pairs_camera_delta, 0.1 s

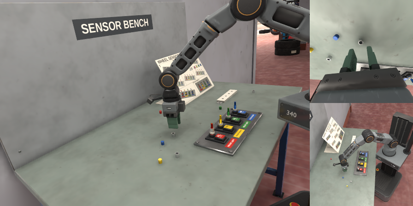R 80 82 832, 14 93 34, 34 -37 87, 30. Base. Camera 435, -13 -93 -34

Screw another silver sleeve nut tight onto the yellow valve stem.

position x=-7 y=+12 z=+8 rotation rx=-1.1 ry=-7.9 rz=-2.9 | base forward=+0 left=+0 turn_left=+0.0
